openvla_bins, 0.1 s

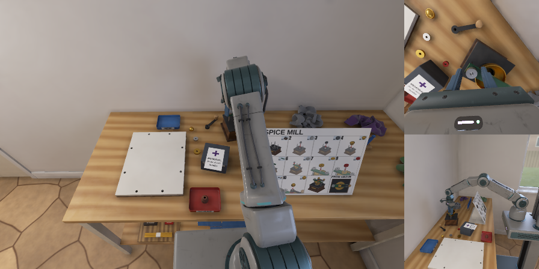R 140 -117 960, -1 66 75, 68 -55 49, 44. Base. Head -3 49. Camera 800, 0 -66 -75

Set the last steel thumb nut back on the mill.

127 123 122 128 126 125 103 128 128 128 128 128
